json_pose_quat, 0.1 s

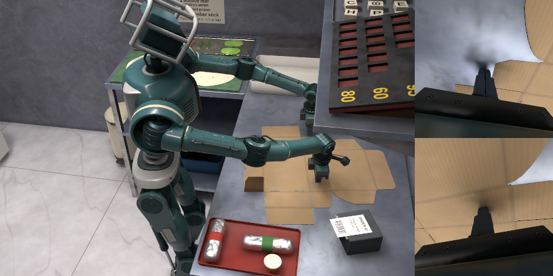R 595 -62 894, 1 17 -98, -1 -98 -17, 0. L 597 231 892, 0 3 -100, -7 -100 -3, 0. Base. Camera 314 -1338 2128, -8 78 -62, 100 5 -6
{"right": {"position": [0.595, -0.062, 0.894], "rotation": [0.087, -0.996, 0.006, -0.004], "gripper": 0.000}, "left": {"position": [0.597, 0.231, 0.892], "rotation": [0.015, -0.999, 0.036, 0.002], "gripper": 0.000}, "base": [0.000, 0.000, 0.000]}

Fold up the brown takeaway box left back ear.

{"right": {"position": [0.594, -0.061, 0.884], "rotation": [0.086, -0.996, 0.006, 0.000]}, "left": {"position": [0.597, 0.223, 0.887], "rotation": [0.016, -0.999, 0.036, 0.005], "gripper": 0.005}}
